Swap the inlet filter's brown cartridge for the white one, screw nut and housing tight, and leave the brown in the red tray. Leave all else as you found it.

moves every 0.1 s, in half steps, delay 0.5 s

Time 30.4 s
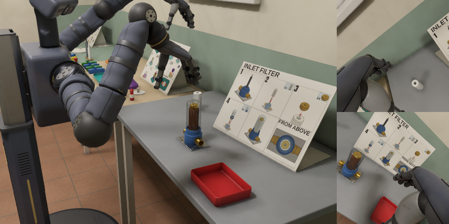C523 R503576487500600500587500548096t515488623i521606624m504606625r487607622l472604602e451589436 L511551600500600500413500452096t515512623i521394624m504394625r487393622l472396602e429536632

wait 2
Ri501500500r500489501l500498501
Ri502500500m501500500r500458494l502476507
Rm502500500r502437467l506446496
Rm502500500r503449447l507439468
Ri501500500r502476456l505461455
Rr501496479l501489465
Rl500501483
Rr500500498
Rr500501496l501500497 L500498500
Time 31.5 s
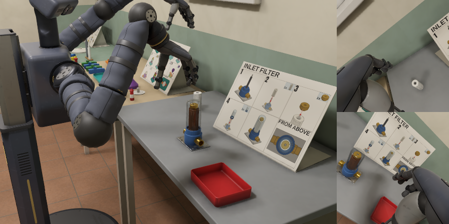C523 R503576487500600500587500548096t515488623i523605624m505606625r488551603l476563606e451589436 L511551600500600500413500452096t515512623i521394624m504394625r487393622l472396602e429536632

L500496500
Rr500500498e492496497 L500490500e500490500
Rr500500499e486492496 L499486502e501484503
Re484490495 L499482502e501480503
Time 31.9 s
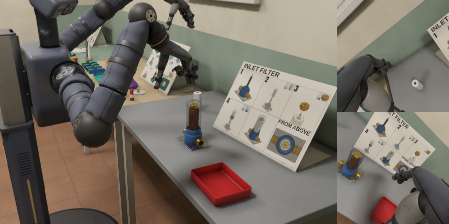C523 R503576487500600500587500548096t515488623i524605624m506606625r490539570l478539562e451589436 L511551600500600500413500452096t515512623i521394624m504394625r487393622l472396602e429536632

R499502502e482490495 L499478502e500478500
Re480488494 L500474500e500474500
Re477484495 L498470499e500470500
R498500499e474482493 L498468499e500466500
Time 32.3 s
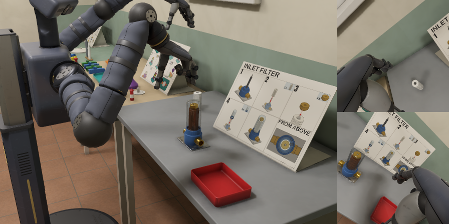C523 R503576487500600500587500548096t515488623i524605624m506606625r490540567l479539560e450588436 L511549600500600500412500452096t515512623i521394624m504394625r487393622l472396602e430534632

Re471480493 L500464500e500464500
Re470478495 L499460502e502462501
Re470476495 L500458500e502460501
Re470474495 L500458500e499456502
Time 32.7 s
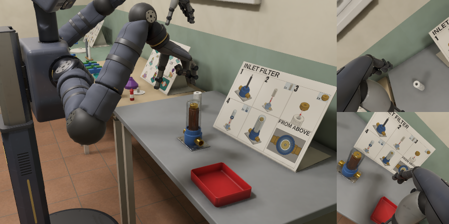C523 R503576487500600500587500548096t515488623i524605624m506606625r490540566l479539560e446586435 L511544600500600500413500452096t515512623i521394624m504394625r487393622l472396602e429528632

Re469472496 L500456500e500456500
Re471472498 L499454502e500456500
Re471472498 L499454502e500456500
Re472470499 L500456500e498456499
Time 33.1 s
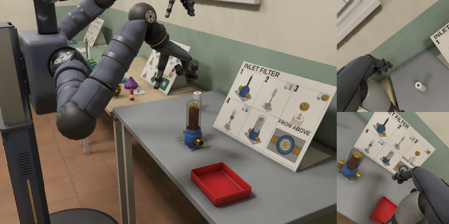C523 R503576487500600500587500548096t515488623i524605624m506606625r490540566l479539560e440581433 L511536600500600500413500452096t515512623i521394624m504394625r487393622l472396602e430520632

Re472470499 L500456500e499456497
Re474470500 L500456500e499458497
Re476470501 L500456500e500458500
Re476468501 L498458499e501458503
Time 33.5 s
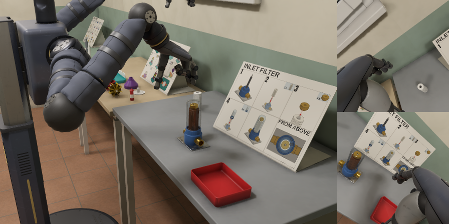C523 R503576487500600500587500548096t515488623i524605624m506606625r490540566l479539560e434575433 L511526600500600500413500452096t515512623i521394624m504394625r487393622l472396602e430511632

Re476466501 L499462502e499458504
Re478468500 L499466502e499462504
Re483472501 L499468502e501466503
R500498500e486476500 L500470500e500470500
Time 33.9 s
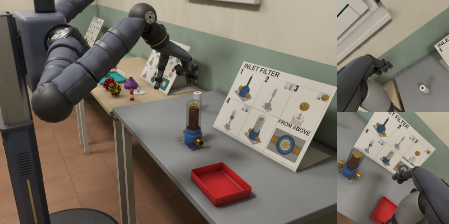C523 R503576487500600500587500549096t515488623i524605624m506606625r490540566l479539560e429568432 L511517600500600500413500452096t515512623i521394624m504394625r487393622l472396602e429501631

Re487478501 L500474500e500474500
Re490482501 L500478500e500478500
L500482500e500484500
L500488500e500488500
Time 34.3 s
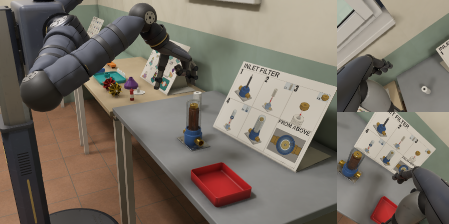C523 R503576487500600500587500549096t515488623i524605624m506606625r490540566l479539560e424561433 L511509600500600500412500452096t515512623i521394624m504394625r487393622l472396602e429493632

L500492500
hold
hold
hold
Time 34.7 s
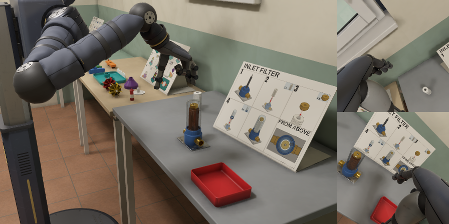C523 R503576487500600500587500548096t515488623i524605624m506606625r490540566l479539560e422557433 L511504600500600500413500452096t515512623i521394624m504394625r487393622l472396602e430488632

R507504522500506500500t500508501i500489501m500492500e521504501
R517512547500514500500t500512501i500485501m500488500e544506502
R528522571500524500500t500512501i500487500m500488500e573510509
R535528590500534500500t500511500i500496500m500489500e600502515
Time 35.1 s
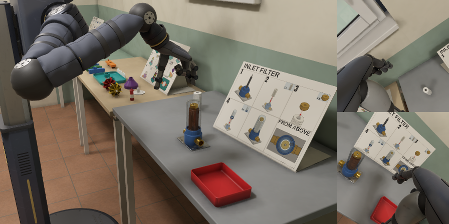C523 R503576487500600500588500548096t515488623i524605624m506606625r490540566l479539560e421557433 L511503600500600500413500452096t515512623i521394624m504394625r487393622l472396602e430488632

R539530597500542500500t500506500i500497500m500495500e619474518
R538530596500544500500t500504500m500495500
R534528591501544498500t500510500i500493500m500496500r500500499l500500499
R530528589501542498500t500501500i500499500m500498500
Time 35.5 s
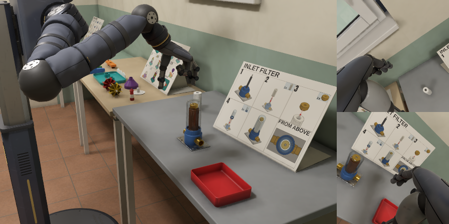C523 R506579496500600500592500540079t515499624i524591625m506595625r490540566l479539560e430558434 L511502600500600500412500452096t515512623i521394624m504394625r487393622l472396602e430487632

R533530586501540498500
R534532587500536500500e626368618
R527534572502528501500e594398616
R518532550501520498500r500500501l500500501e560434591
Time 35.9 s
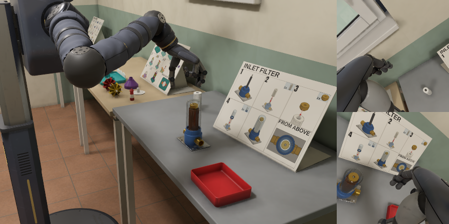C523 R514585516500600500599500510066t515507624i524587625m506588625r490540566l479539560e457545439 L511502600500600500413500452096t515512623i521394624m504394625r487393622l472396602e430487632

R506522523501510498500e529468550
R500508507
hold
L498500499
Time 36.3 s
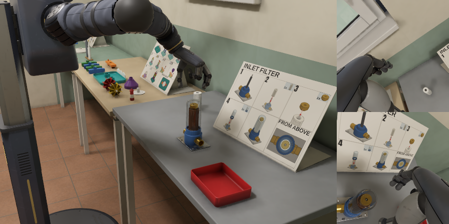C523 R521592533499600499599500485066t515506624i524588625m506588625r490540566l479539559e482518461 L511503600500600500413500452096t515512623i521394624m504394625r487393622l472396602e430488632

hold
hold
hold
hold
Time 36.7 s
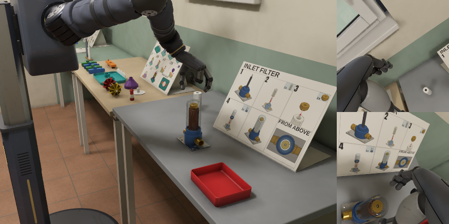C523 R521595536500600500598500480067t515506624i524588625m506588625r490540567l479539560e486514468 L511502600500600500412500452096t515512623i521394624m504394625r487393622l472396602e430487632

R498498499
hold
R500498500500502500500
hold
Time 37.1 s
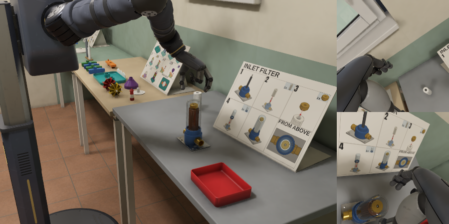C523 R522595536500600500598500480067t515506624i524588625m506588625r490540567l479539560e486514468 L511503601500600500413500452096t515512623i521394624m504394625r487393622l472396602e429487632

R499500502500500500500
R499506502500508500500
R499524502500538500500e528466564
R500540500500568500500e543456607
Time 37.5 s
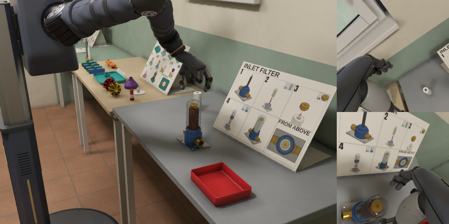C523 R521595536500600500598500480067t515506624i524588625m506588625r490540567l479539560e486514468 L511502600500600500413500452096t515512623i521394624m504394625r487393622l472396602e429487632

R501548503500586500500
R501548503500594500500
R500546500500594500500
R499540497500590500500t500506500i500494500m500494500e526526570
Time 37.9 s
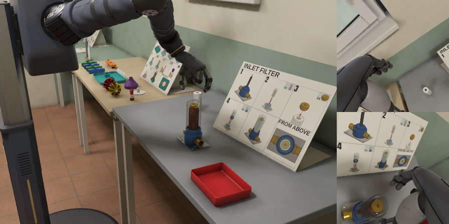C523 R521597536500600500595500468067t515506624i524588625m506588625r490540567l479539560e489511473 L511502600500600500413500452096t515512623i521394624m504394625r487393622l472396602e429487632

R498532499500584500500t500512500i500488500m500488500e516508568
R499520502500572500500t500512500i500488500m500488500e507492562
R499510502500542500500t500511500i500488500m500488500e502492537
Rt501502500i499498500m500498500r500500499
